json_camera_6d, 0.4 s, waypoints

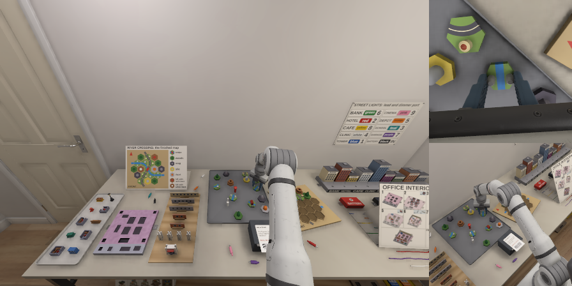R 288 296 973, 0 87 50, 72 35 -60, 38. Base. Camera 770, 0 -87 -50
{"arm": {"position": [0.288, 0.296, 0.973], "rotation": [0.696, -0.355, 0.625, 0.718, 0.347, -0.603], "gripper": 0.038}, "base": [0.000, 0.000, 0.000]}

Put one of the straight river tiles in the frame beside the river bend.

{"arm": {"position": [0.303, 0.264, 0.945], "rotation": [0.747, -0.327, 0.578, 0.664, 0.372, -0.648], "gripper": 0.000}, "base": [0.000, 0.000, 0.000]}
